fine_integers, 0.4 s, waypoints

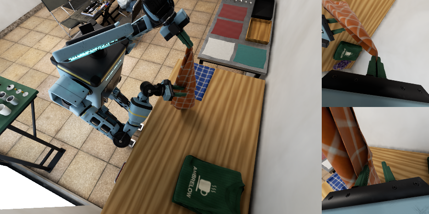R 571 38 1102, 79 49 -36, 54 -84 4, 37. L 570 62 1403, 70 -1 -72, 67 38 64, 2. Base. Camera 697 -492 1852, -24 45 -86, 92 38 -5
57052,3820,110220,-22772,-6942,-15763,3657,56983,6191,140261,13672,20207,5428,190,0,0,0

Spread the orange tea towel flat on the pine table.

56840,4884,110236,-23056,-6348,-15589,3657,56972,6175,140285,13658,20208,5424,83,16,-23,0
